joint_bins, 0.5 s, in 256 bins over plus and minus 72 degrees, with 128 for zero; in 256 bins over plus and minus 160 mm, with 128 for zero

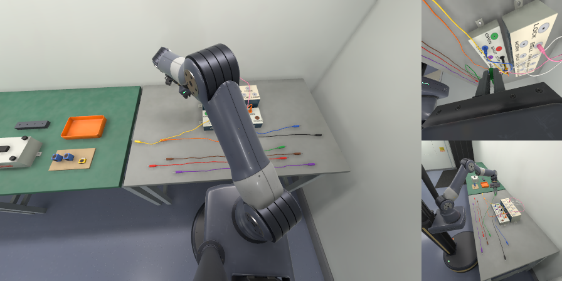R joints -35 56 54 -28 92 130, 545 214 192, 0 -57 -82, 100 -1 0, 11. Torso joints 531. Base. Camera 8 157 740, 50 1 -87, 3 -100 0

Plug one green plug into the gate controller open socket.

129 147 117 120 126 131 1 128 128 128 128
